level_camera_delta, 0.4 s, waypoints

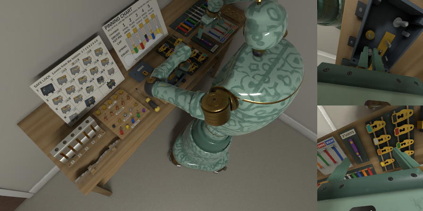R 322 906 959, 0 100 0, -74 0 -67, 110. L 164 1065 750, 1 100 0, -86 1 50, 11. Base. Camera 1950, 4 89 45, 100 -4 0

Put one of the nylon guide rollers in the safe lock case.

R500500500 L500500500500500500515
